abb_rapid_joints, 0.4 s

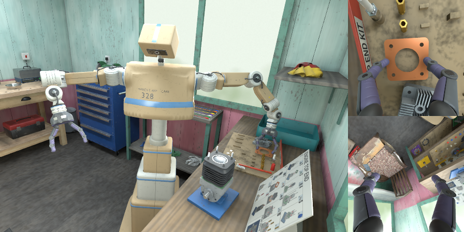R joints 73 73 -61 108 -77 5 16, 404 -370 1046, 30 33 -89, -35 91 22, 120, tips 0 -68 146, 0 68 147. L joints 64 109 -131 69 -14 41 132, 41 699 879, 26 -14 -96, -49 -87 0, 78, tips 0 48 146, 0 -46 147. Torso joints 580. Base. Camera 1193 97 1519, -93 0 -36, -3 100 6
T_ROB_R: MoveAbsJ [73.0,72.9,-60.7,108.0,-77.3,5.3,16.2], vmax, fine, tool0;
T_ROB_R: g_MoveTo 119.5;
T_ROB_R: Set_thumb [0.0,-68.4,145.9];
T_ROB_R: Set_index [0.0,67.7,146.9];
T_ROB_L: MoveAbsJ [63.9,109.2,-130.8,69.4,-13.9,40.6,131.5], vmax, fine, tool0;
T_ROB_L: g_MoveTo 77.6;
T_ROB_L: Set_thumb [0.0,47.7,146.2];
T_ROB_L: Set_index [0.0,-46.5,146.6];
Set_torso [580.0];
Set_base [0.0,0.0,0.0];

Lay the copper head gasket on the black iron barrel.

T_ROB_R: Set_index [0.0,67.4,147.0];
T_ROB_L: MoveAbsJ [62.6,109.8,-129.0,69.9,-14.6,40.9,131.2], vmax, fine, tool0;
T_ROB_L: g_MoveTo 63.0;
T_ROB_L: Set_thumb [0.0,23.9,143.0];
T_ROB_L: Set_index [0.0,-12.1,140.3];
Set_base [-0.1,0.1,0.0];
